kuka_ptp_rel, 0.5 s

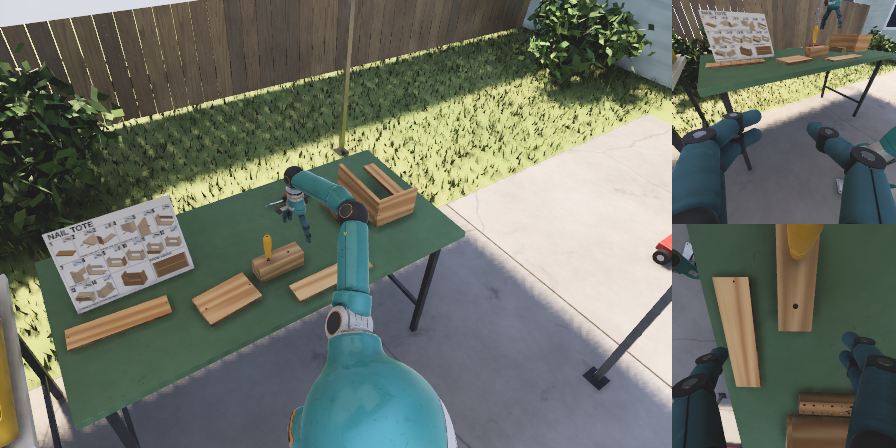R joints 57 120 -68 61 128 -82 7, 279 -742 195, -4 3 -100, 66 -75 -5, 126, tips 0 -72 145, 12 71 146, -12 71 147. L joints 33 66 -18 95 139 -60 1, 473 210 94, 13 -96 -26, -99 -13 -4, 50, tips 0 34 146, 12 -33 146, -12 -33 146. Torso joints 421. Base. Camera 94 464 1359, 3 -73 -68, -100 -8 5

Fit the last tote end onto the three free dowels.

R: PTP_REL {A1 5.83, A2 -13.71, A3 15.51, A4 -0.11, A5 -17.84, A6 -8.80, A7 15.72}
R: GRIP(125.6)
L: GRIP(50.1)
